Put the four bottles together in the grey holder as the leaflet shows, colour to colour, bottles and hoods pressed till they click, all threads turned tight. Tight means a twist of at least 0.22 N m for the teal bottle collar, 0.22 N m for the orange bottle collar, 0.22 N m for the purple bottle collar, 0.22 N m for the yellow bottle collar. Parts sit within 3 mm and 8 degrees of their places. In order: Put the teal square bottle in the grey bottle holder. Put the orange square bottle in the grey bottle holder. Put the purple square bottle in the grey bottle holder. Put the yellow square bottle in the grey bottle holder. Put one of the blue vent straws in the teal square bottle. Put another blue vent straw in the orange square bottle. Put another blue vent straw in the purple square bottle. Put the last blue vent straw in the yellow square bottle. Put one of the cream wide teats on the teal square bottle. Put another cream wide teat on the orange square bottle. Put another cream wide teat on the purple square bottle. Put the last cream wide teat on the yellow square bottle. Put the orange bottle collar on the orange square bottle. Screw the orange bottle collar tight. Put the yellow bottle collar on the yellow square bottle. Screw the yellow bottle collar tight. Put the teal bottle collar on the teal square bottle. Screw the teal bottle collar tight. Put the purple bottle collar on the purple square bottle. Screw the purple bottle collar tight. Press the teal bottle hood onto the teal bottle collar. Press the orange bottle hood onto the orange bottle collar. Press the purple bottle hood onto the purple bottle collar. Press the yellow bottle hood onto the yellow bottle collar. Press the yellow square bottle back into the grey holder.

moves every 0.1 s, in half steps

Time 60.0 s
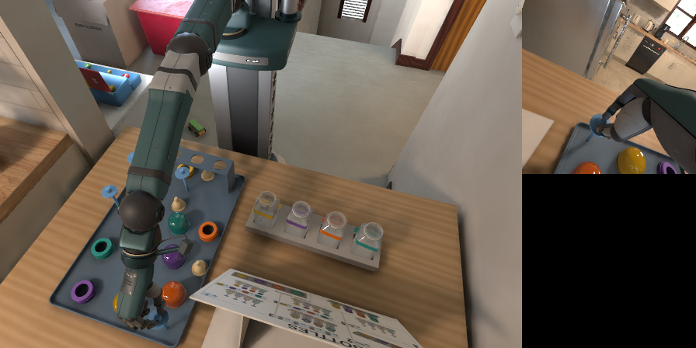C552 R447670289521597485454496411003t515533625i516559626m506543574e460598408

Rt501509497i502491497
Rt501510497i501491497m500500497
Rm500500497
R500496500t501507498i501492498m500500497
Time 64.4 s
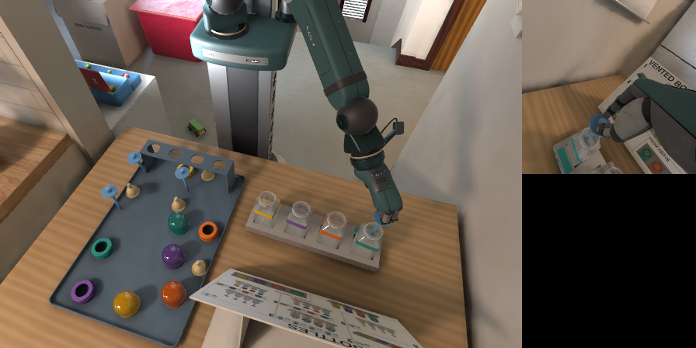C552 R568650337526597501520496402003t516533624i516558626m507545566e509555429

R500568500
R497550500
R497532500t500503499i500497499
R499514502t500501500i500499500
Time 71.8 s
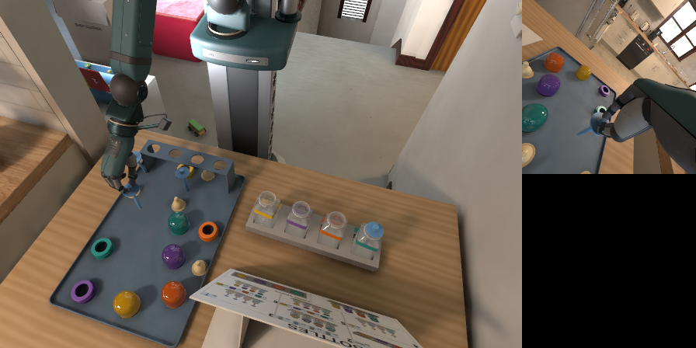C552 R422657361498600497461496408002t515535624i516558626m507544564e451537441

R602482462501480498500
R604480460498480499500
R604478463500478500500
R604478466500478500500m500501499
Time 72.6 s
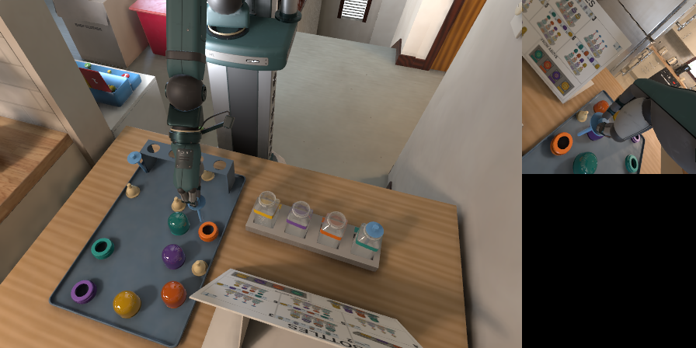C552 R466648347499600497492497400002t515535624i516558626m507545562e469534439

R609478481498480499500
R611478485500480500500
R610480489501480498500
R611478492500480500500
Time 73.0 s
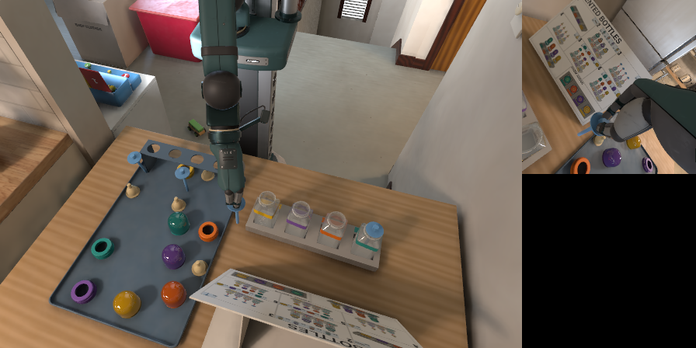C552 R490643343500600497508497400002t515535624i516558626m507545562e477534440

R611478495500480500500
R609478498498482499500
R608480502500482497500
R610480503500480500500
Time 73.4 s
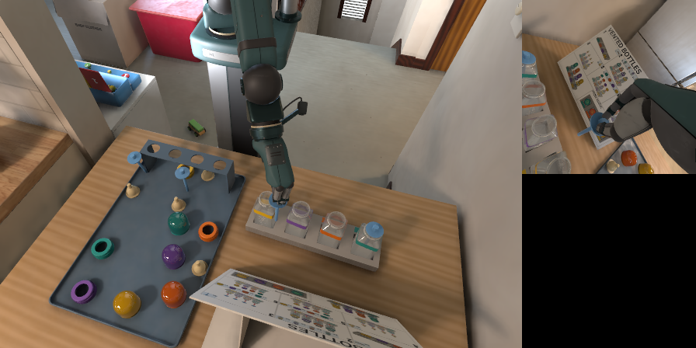C552 R513638343501600497523497403002t515535624i516558626m507545562e485534440

R611478505500480500500
R610478506501482498500
R607480507501482498500
R600486507500484500500
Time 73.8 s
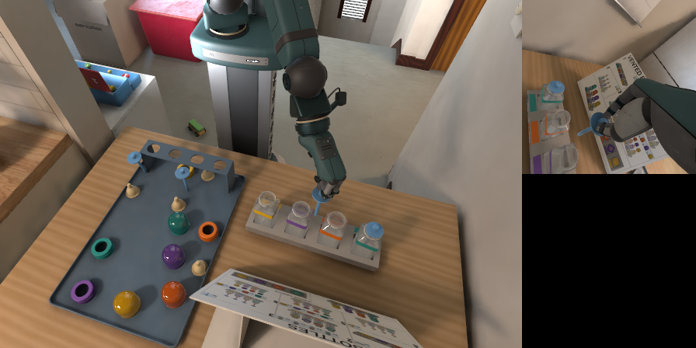C552 R536634344501600498536497407002t515535624i516558626m507545562e493535441

R590492504498486499500
R561508504498490499500
R534522504
R516516501
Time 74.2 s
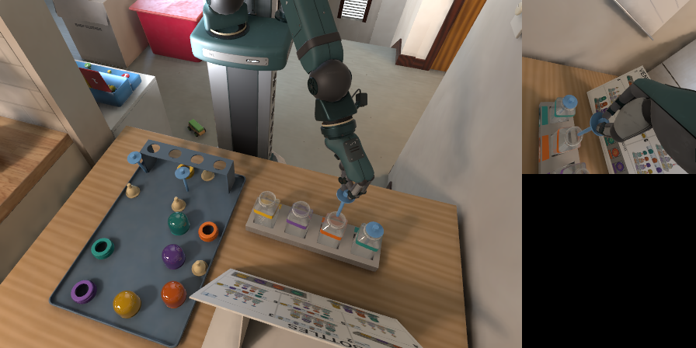C552 R547636344501600497542497409002t515535624i516558626m507545562e499539439

hold
R502500501500500500500
hold
R500504500
R499524502
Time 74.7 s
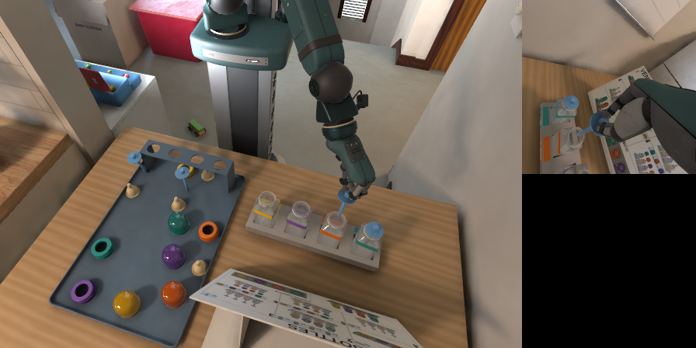C552 R548637344502600497542497409002t515535624i516558626m507545562e499539439

R497546500503502500500
R498564499
R500574500
R499576502
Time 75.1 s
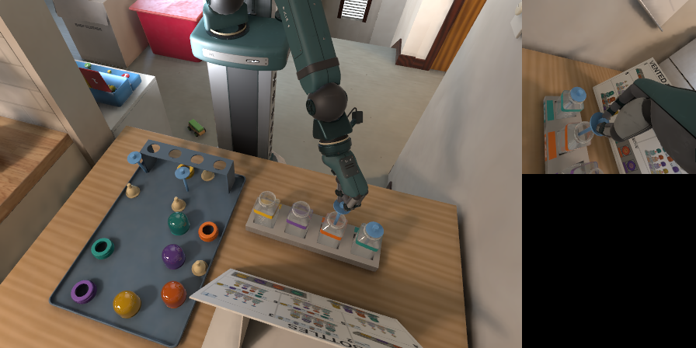C552 R548650344502600499541498409002t515535624i516558626m507545562e502545434

R500568500
R500550500
R499532502t500508498i501492498
R499514502t500503499i500497499
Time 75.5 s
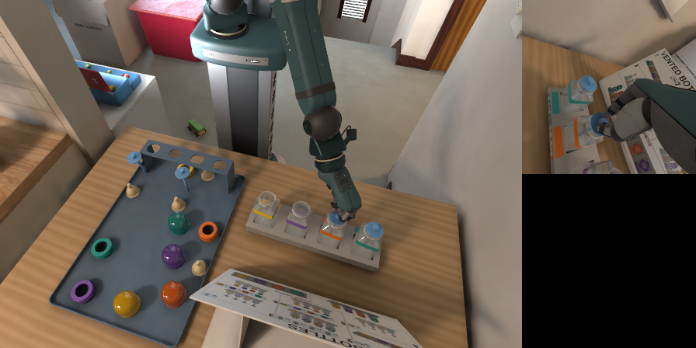C552 R548662344502600499541498409002t515535624i516559626m507545562e504551430

Rt500499500i500501500
R500502500t501496500i500503500
Rt501496500i500504500
hold
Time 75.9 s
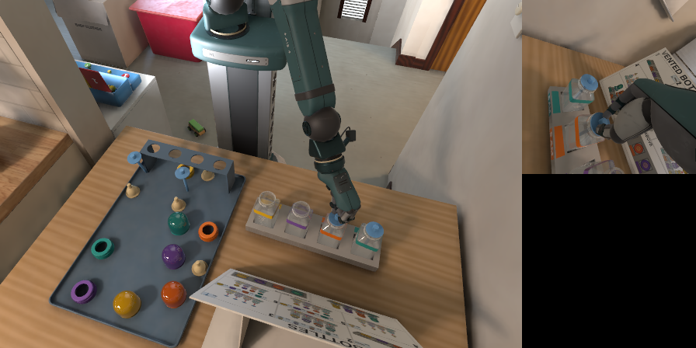C552 R548662345502600499541498409007t515532624i516562626m507545562e504551429

Rt500498500
hold
Rt500499500
hold
Rm500500502
Rm500499507
Rm500499505
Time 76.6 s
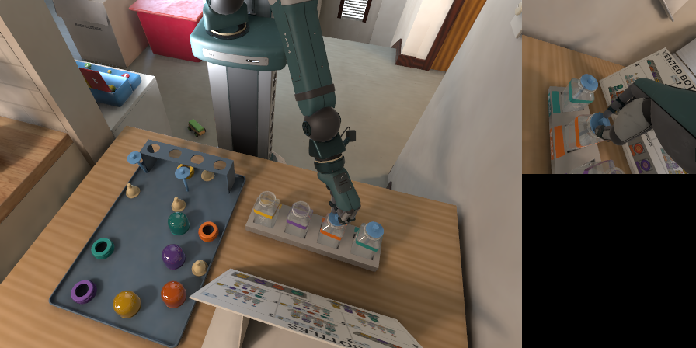C552 R548662345502600499541498409010t515530624i516564626m507544565e504551429

R497496500m500499508
R490478500
R478460504500502500500m499500505
R453462508500506500500
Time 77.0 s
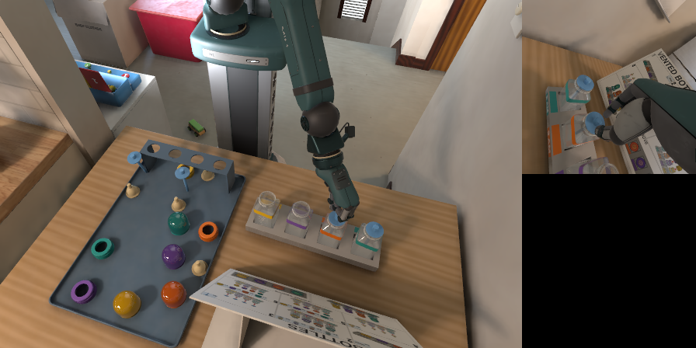C552 R545658345501600498540498409009t515530624i516564626m507543573e502548431

R426474512502510501500
R406490512503514502500m500500501
R395500514503516502500
R391504517503516502500
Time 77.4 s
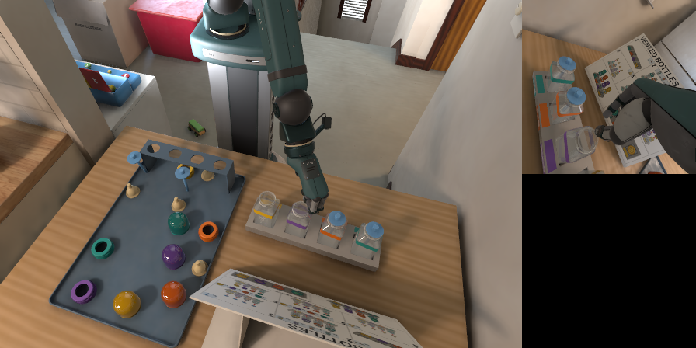C552 R526655348501600500531499405009t515530624i516564626m506543574e493541434

R389506515502516504500
R388508517505516503500
R389506520505518503500
R388506524505518503500
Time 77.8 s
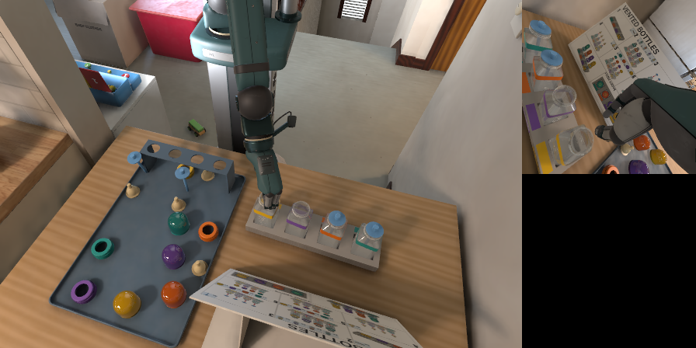C552 R503656352499600502518502402009t515530624i516564626m506543574e484537436

R388506527505518503500
R390506528505518503500
R391504531505518503500
R392506537505518503500
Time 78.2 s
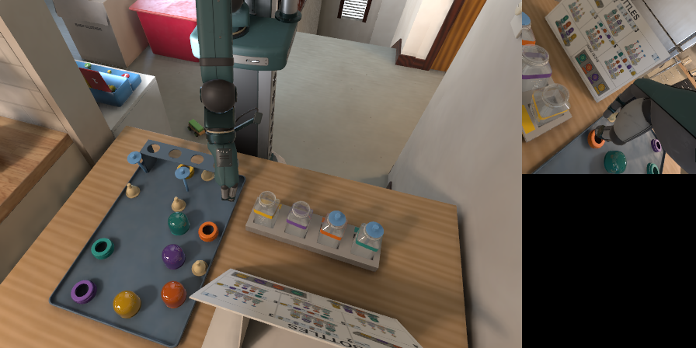C552 R479657359497600506505506400009t515530624i516564626m506543574e475534439

R394506540505520503500
R394506543506520502500
R395504546505520503500
R395504549503520502500
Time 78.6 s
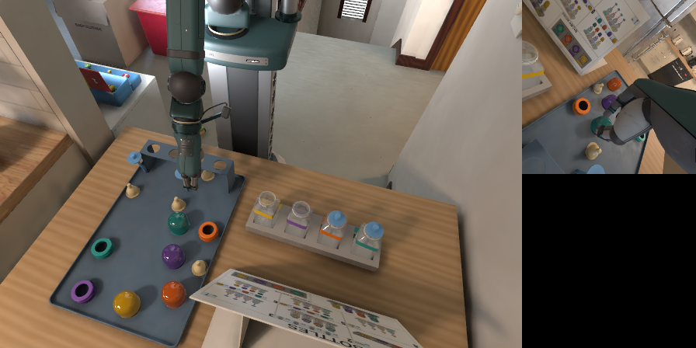C552 R457658368497600509489509401009t515530624i516564626m506543574e466532443

R396506552504522501500
R397506553504522501500
R398506556504522501500
R398504556504524501500
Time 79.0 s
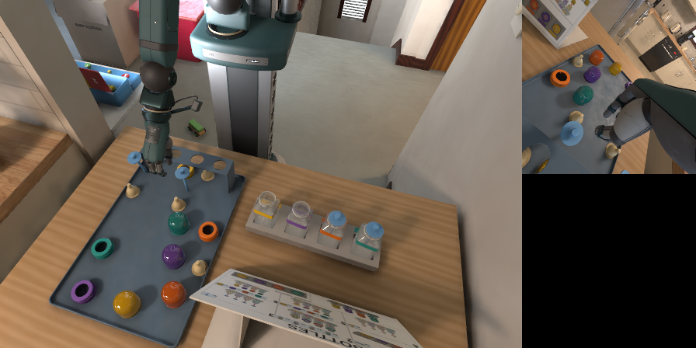C552 R436660380499599513473512405009t515530624i516564626m506543574e458530447

R398504556504524501500
R399506557504524501500
R405506553504522501500
R423504544502518501500
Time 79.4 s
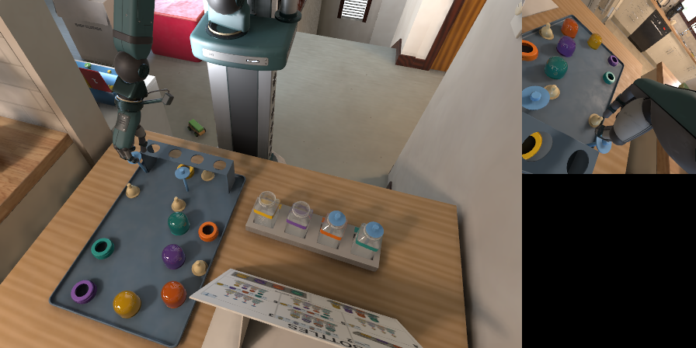C552 R416661391502599516456515411009t515530624i516564626m506543574e449530451

R444502532502514501500
R469500517
hold
R496500502
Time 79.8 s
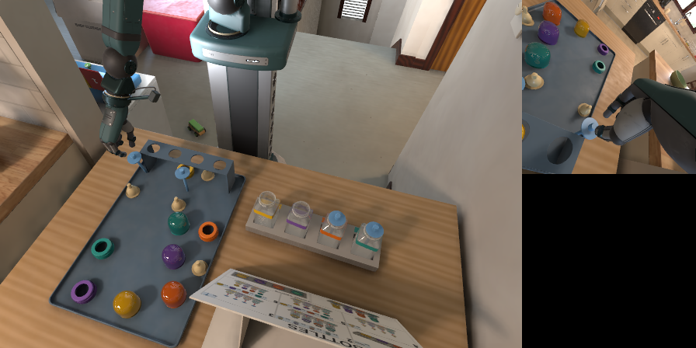C552 R409661395503599516451515414009t515530624i516564626m506543574e446531453

hold
hold
hold
R502522504
R504542508
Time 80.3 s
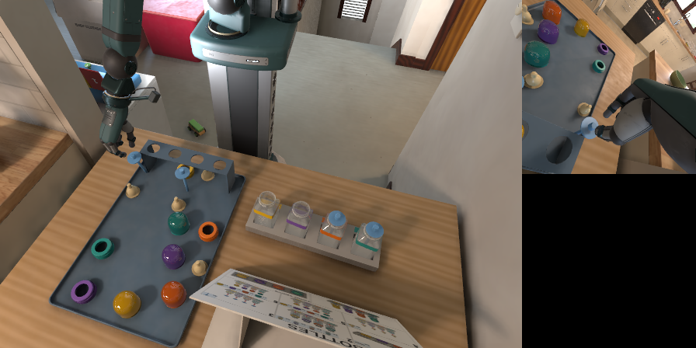C552 R409663396502599516451515414009t515530624i516564626m506543574e445532452

R503540507
R501528506t500504500i500493499
R502516504501500498500
Rt500504500
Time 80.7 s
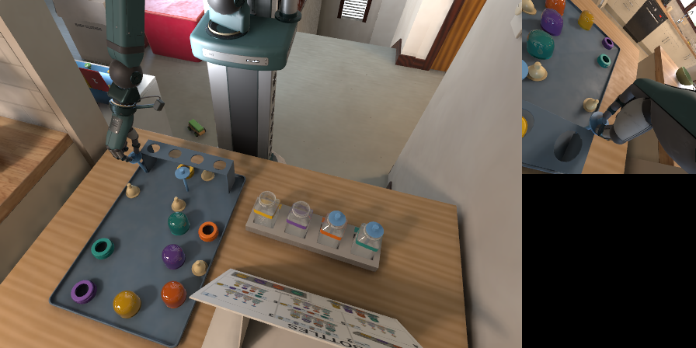C552 R409670397503599517451516415004t515532624i516559625m506543574e442535448

R500502500500500500500t500504500i500501500
Rt500503499i500497499
Rt500506498i501493498m500500497
Rt501509497i502489496
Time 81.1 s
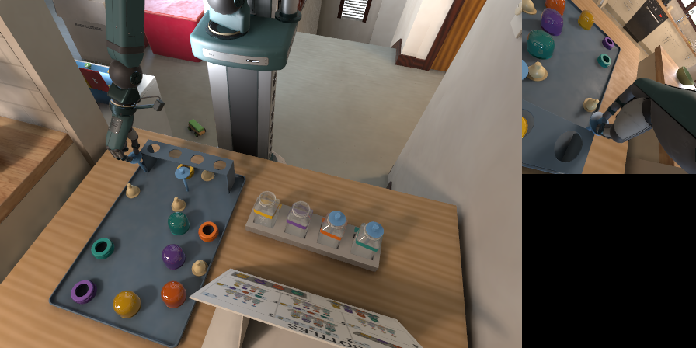C552 R409670397503599517451516415003t515533624i516559625m506543574e442535448

Ri502490497m500500497
Rm500500497
R498498499m500500497
R494476488m500500497
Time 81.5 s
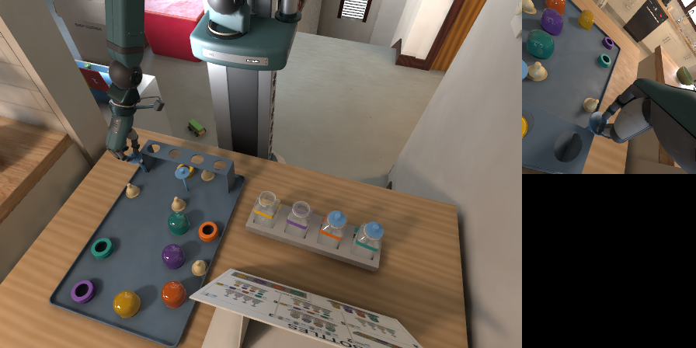C552 R409670397503599517451516415002t515534624i516558625m506544570e442535448

R492452477
R498434479500498500500m500500497
R507424483500496500500
R530422482500492500500m500500497
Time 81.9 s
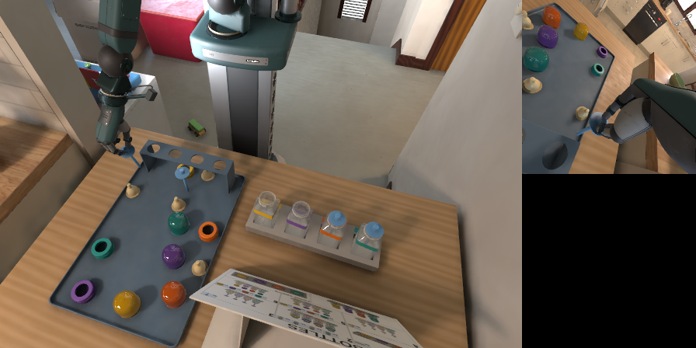C552 R409656393503599516452516414002t515534624i517558625m506544566e448529454

R554428479499488502500
R576442472497482500500m500500497
R592458466497478500500
R600472465497478500500
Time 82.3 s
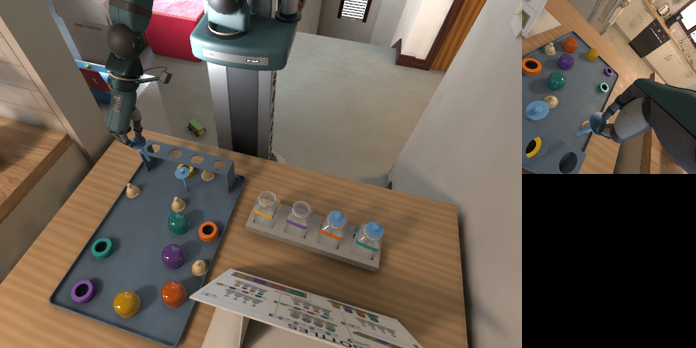C552 R423643387500599515463514408002t515534624i517558625m506544563e458523461

R606482464496476499500m500501499
R608488463496476499500
R610490465496476499500
R610492465496476499500
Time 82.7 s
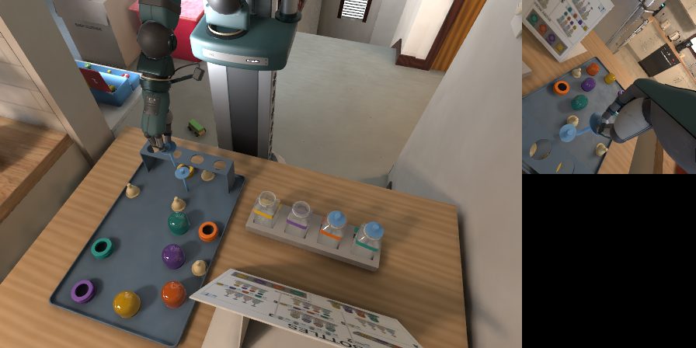C552 R445640380497599511481511402003t515534624i517558625m506545562e466521462

R611492463494476498500
R611490463494478498500
R612490466494478498500
R609492466494478498500
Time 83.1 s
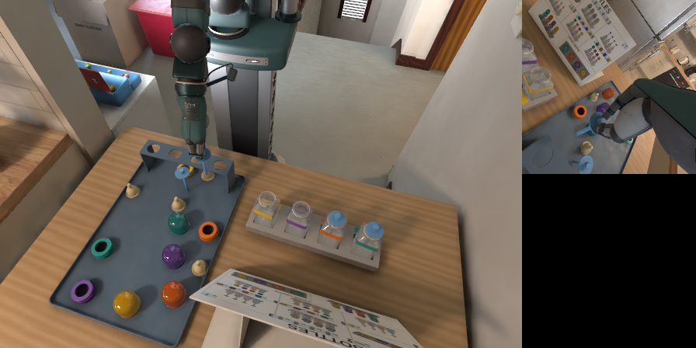C552 R468637372496600507499507400003t515534624i517558625m506545562e472521461

R609492466495478497500
R610490465495480497500
R610490465495480497500
R607492465495482497500
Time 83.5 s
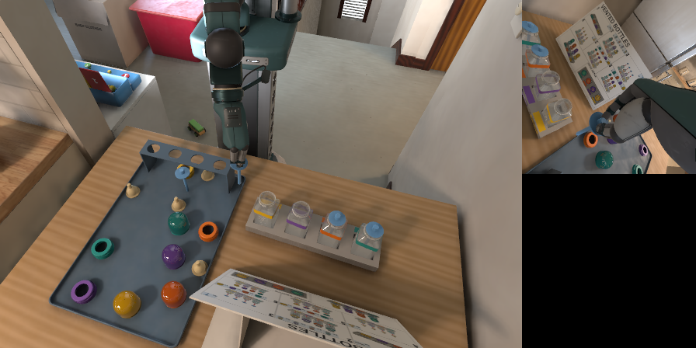C552 R490635364496600503515503401003t515534624i517558625m506545562e478523457

R606492464495482497500
R606492464495482497500
R604492466495484497500
R598496468495486497500
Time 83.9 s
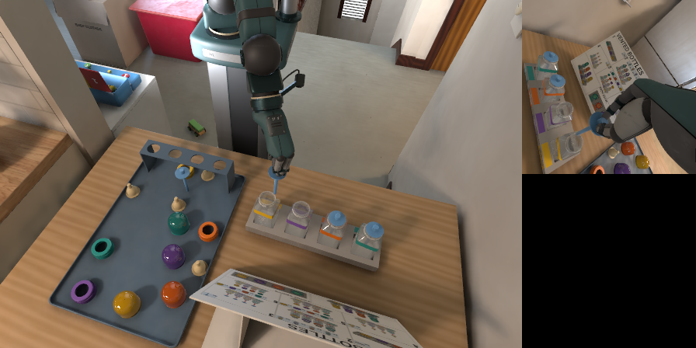C552 R512633356498600499528500404003t515534624i517558625m506545562e485527451

R588502471497488498500
R563516480497492498500t502509497
R534528490497496498500
R514520498498498499500
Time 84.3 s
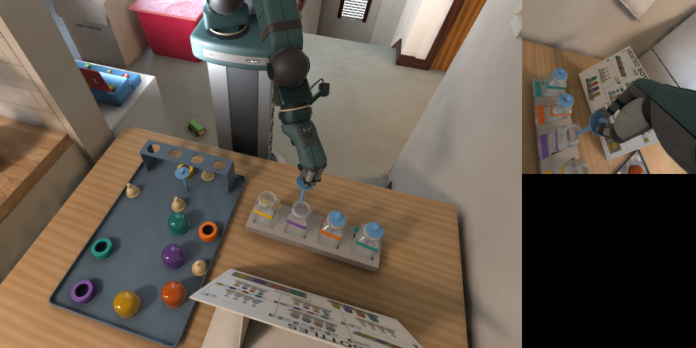C552 R525636352499600497534498406003t516534624i517558625m506545562e490531446

hold
hold
hold
R501524498
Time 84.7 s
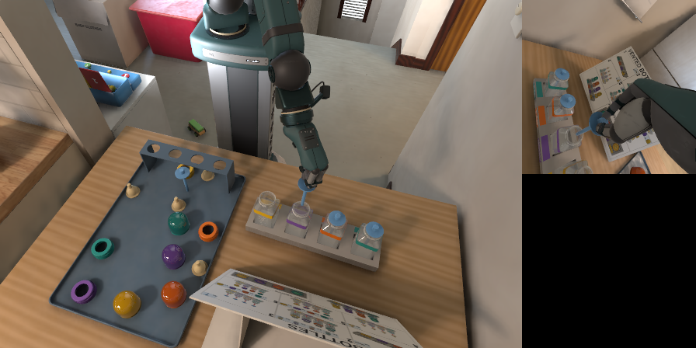C552 R526637352499600497534498406003t516534624i517558625m506545562e490531445

R500548497500502497500
R498566499
R500574500
R500574500500500500500
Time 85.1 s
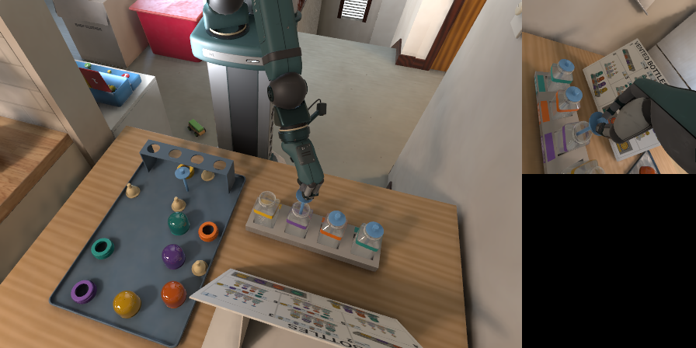C552 R526650351500600497533497406003t516534624i517558625m506545562e493537439

R500568500
R499552502
R499532502t501507499i501493498
R499514502t500502499i500498499
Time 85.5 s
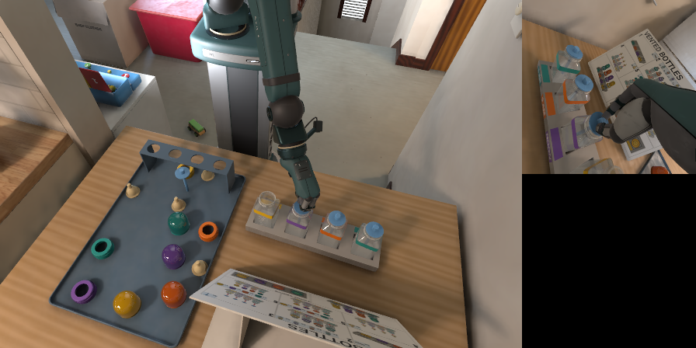C552 R526662351500600497533497406003t516533624i517558625m506545562e495543433

Rt500499500i500501500
Rt501497500i500503500
Ri500503500
hold
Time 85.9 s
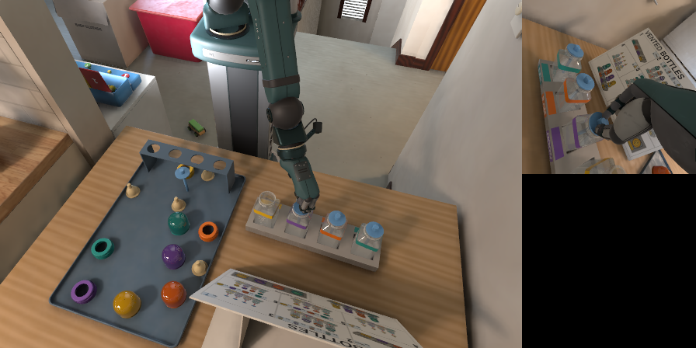C552 R526662352500600497533497406007t517531624i516561625m506545562e495543433

Rt500499500
hold
R500500500
Rt499500500i499502500m500500502
Rm500499505
hold
Rm500499503
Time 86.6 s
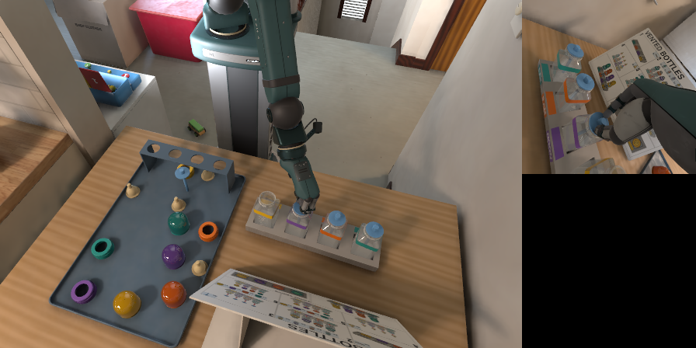C552 R526662351500600497533497406009t516530624i516563625m506544566e495543433

R497496500t499494500i500506500m500500502
R494476505t499482500i500515500m500501503
R486454512503502500500t500484500i500514500m500501504
R466444528506506502500t500490500m500500505
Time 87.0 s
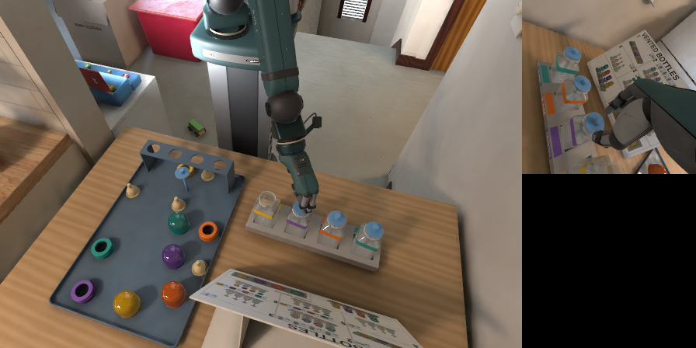C552 R525657353500600498533498406028t515517624i516576625m506544570e493539436

R446448543510508502500
R433456553514510505500m500499503
R426464561517512504500
R422468563517514504500t500501500m500500501
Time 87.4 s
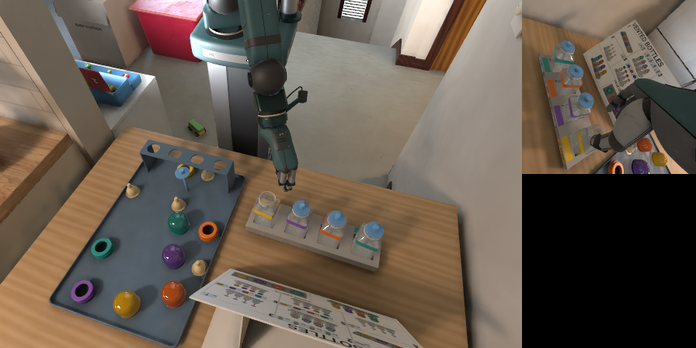C552 R511647364498600507525507404033t515514624i516579625m506543574e486529447

R420470562518514505500
R420470562519514504500
R420468562522516503500
R418468562522518503500
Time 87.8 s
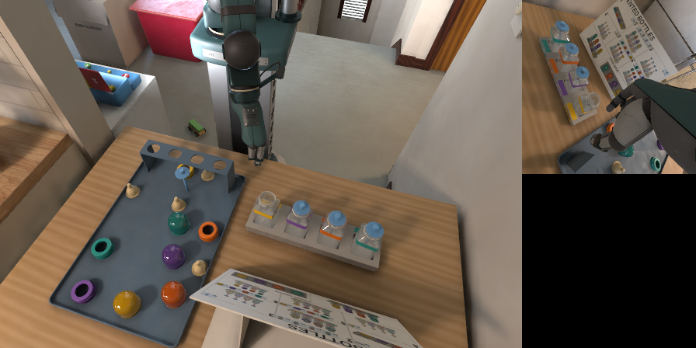C552 R495640379497598520514521403032t515514624i516579625m506543574e479522459

R418470562520518502500
R418470562520520502500
R416470561522522500500
R415470563520522499500
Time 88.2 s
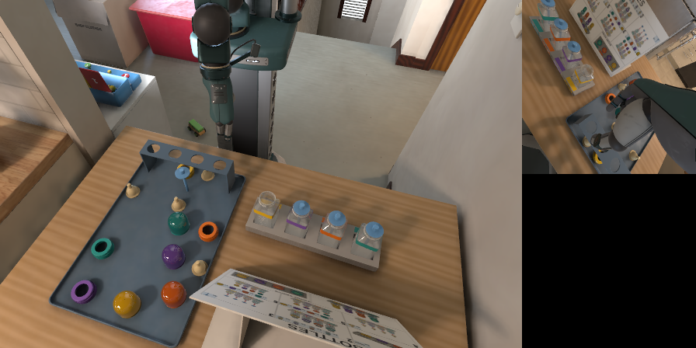C552 R478633393501594535499535406032t515515624i516579625m506543575e474518470

R415468563517524500500
R415470563516526499500
R420472559514526498500
R435478547511520498500
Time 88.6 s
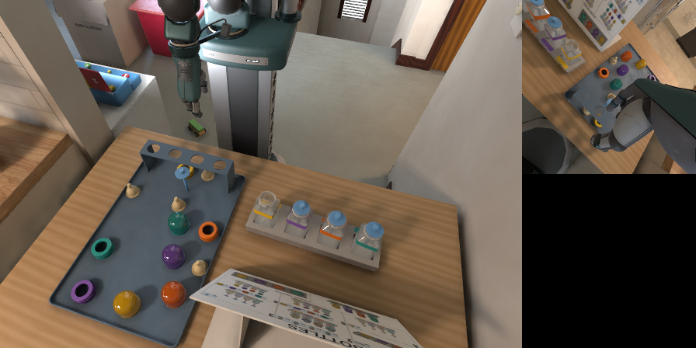C552 R462627407509590544482545412032t515515624i516579625m506543575e472516481

R453484533508514499500
R473492518503508500500
R488498506
hold
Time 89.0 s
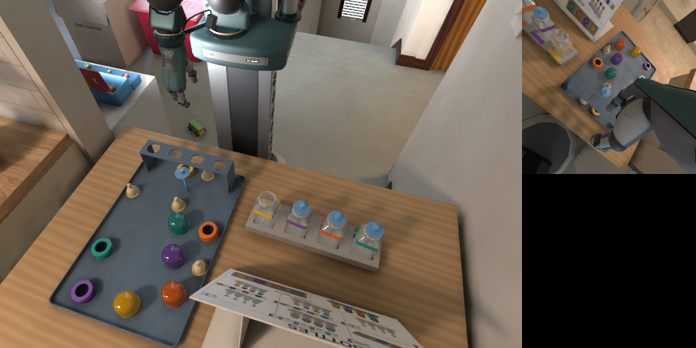C552 R456624411513588545476547415032t515515624i516579625m506543575e472516484

hold
hold
hold
B497500498
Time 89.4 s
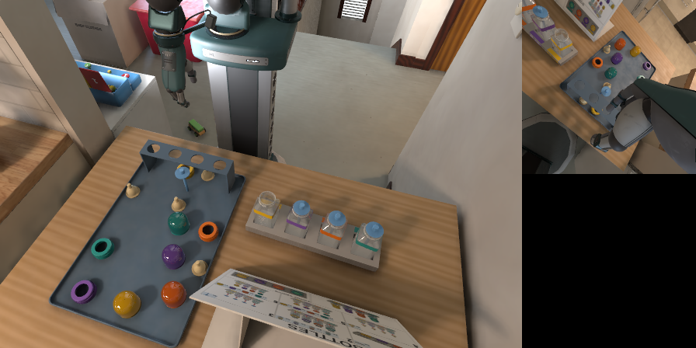C552 R455624411513588545476547415032t515515624i516579625m506543575e472516484

B489500492
B478500485
R499498504500500500500 B467500479
B456501473
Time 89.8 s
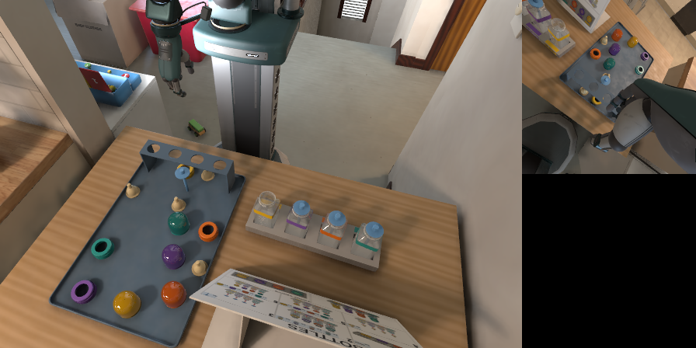C552 R452625424516588545471547417032t515515624i516579625m506543575e473516493

R500498503 B448501466
B442501461
B438502456
R500500500 B436502452
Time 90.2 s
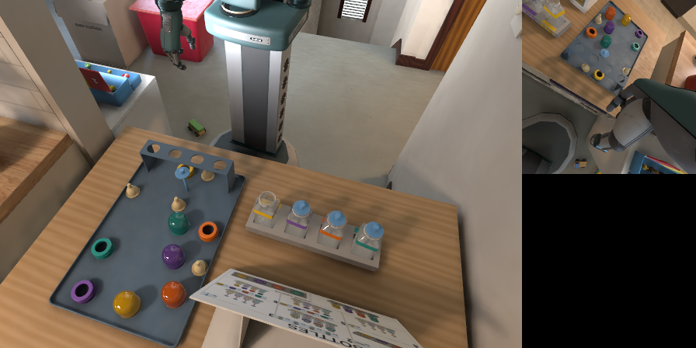C552 R449624453522588542460547422032t515515624i516579625m506543575e479516518

B437502454
B439502455
B444502457
B450501462
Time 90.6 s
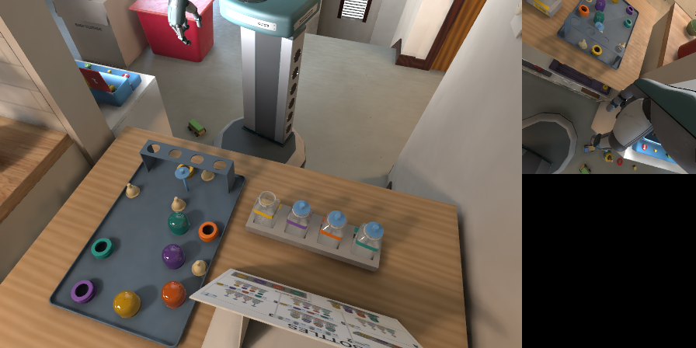C552 R450624483527588539449547428032t515515624i516579625m506543575e488516543

B459501469
B469501475
B480500484
R500502497 B491500494
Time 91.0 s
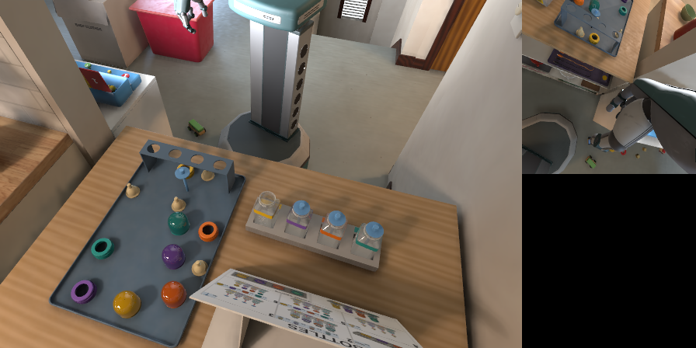C552 R452624496529588537445547431032t515515624i516579625m506543575e495516556

B498500501
B501500508
R498500499 B501500515
B500500523
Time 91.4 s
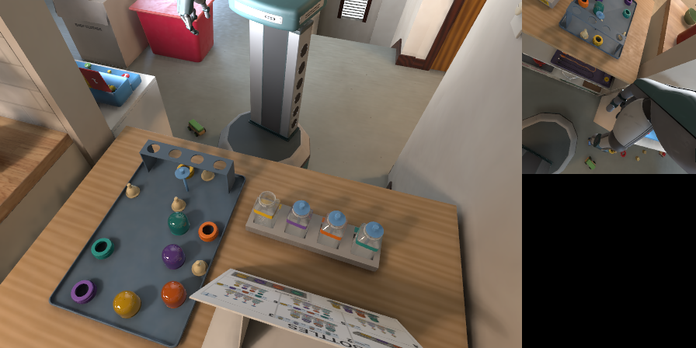C552 R455624494528588538448547429032t515515624i516579625m506543575e496516556

B500500531
B500500539
R501500498 B500500546
B500500552
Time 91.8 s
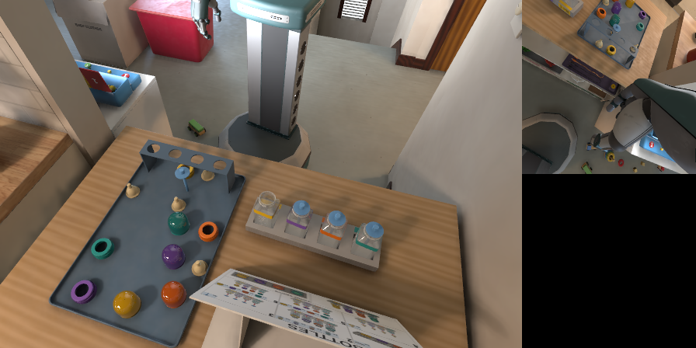C552 R466624487523588541457547423032t515515624i516579625m506543575e498516555

B500500558
B500500563
B500500568
B500500572
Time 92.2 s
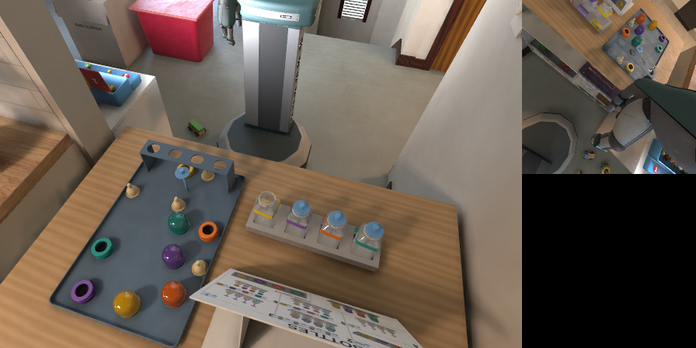C552 R484624480514588545473547416032t515515624i516579625m506543575e502516553

R502500501 B500500575
B500500578
B500500580
B499500581
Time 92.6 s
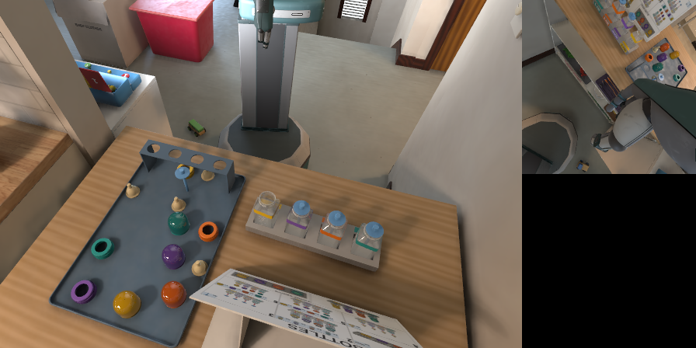C552 R508624477503588547494547412032t515515624i516579625m506543575e508516552

B499500582
B500500583
B500500582
B500500579
